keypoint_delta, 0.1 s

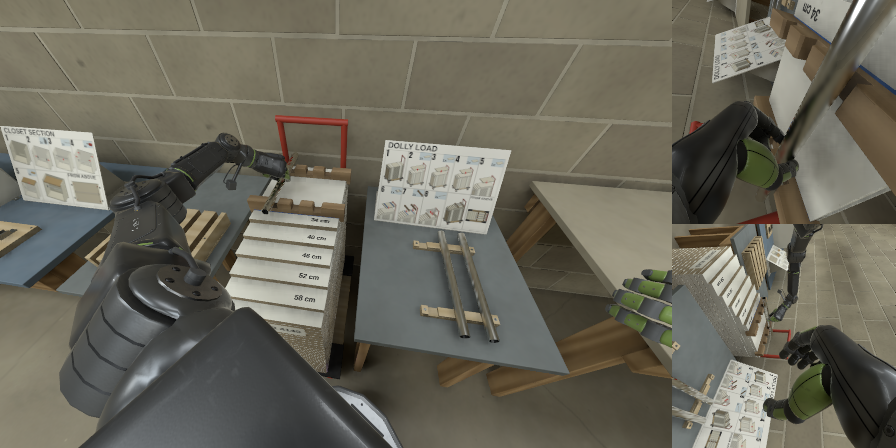R 356 249 98, 5 63 78, -96 -17 21, 57, tips 15 11 124, 21 83 125, 3 82 126, -12 82 122, -28 84 110. L -196 476 692, 10 81 58, -99 1 15, 9, tips 16 -30 124, 15 -63 125, 7 -45 63, -10 -42 56, -22 -42 51. Base. Head 39 46. Camera 634, 0 72 70, 100 0 0

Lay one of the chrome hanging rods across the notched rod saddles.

R500500500504501499496499501t500500500m500500500r500500500l500499500 L500513499508499499490499502t500481494i503518494m500500500r500499500l501500500 B500500500
